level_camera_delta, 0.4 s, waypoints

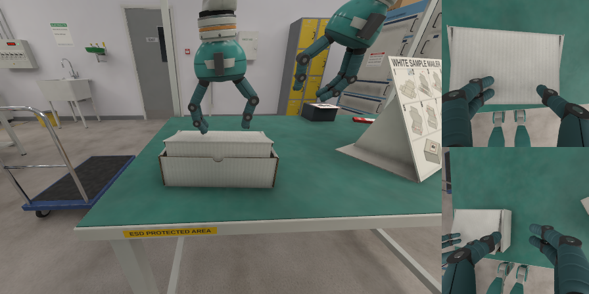R 200 38 376, -29 92 27, 96 28 6, 46, tips 0 -32 145, 12 31 147, -12 31 147. L 7 103 329, 8 99 14, 100 -7 -4, 70, tips 0 44 146, 12 -43 147, -12 -43 147. Base. Head 0 26. Camera 238, 0 43 90, 100 0 0

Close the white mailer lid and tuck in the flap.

R500500500500500500499t500500500i500500500m500500500 L500533492496500500501t500500500i500500500m500499500
